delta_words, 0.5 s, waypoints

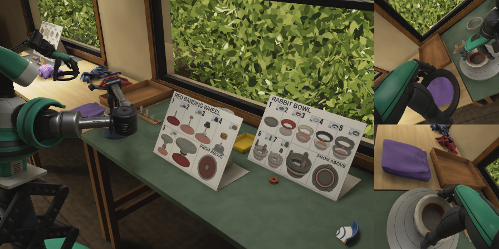R -420 795 1744, -11 99 2, -10 -3 99, 96, tips 15 -13 123, 21 106 124, 4 105 126, -13 103 122, -28 100 104. L -615 589 1743, 0 100 1, -68 1 -73, 96, tips 15 16 121, 21 -109 123, 4 -108 124, -13 -106 122, -27 -98 106. Base. Camera 1713, -3 45 89, 100 6 0

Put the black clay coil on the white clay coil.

R left 1 down 6 tipaway 0t500497500i500503499m500502499r500502500l500502498 L right 0 close 1t499480504i499510503m500508502r501507502l500500500 B500500500
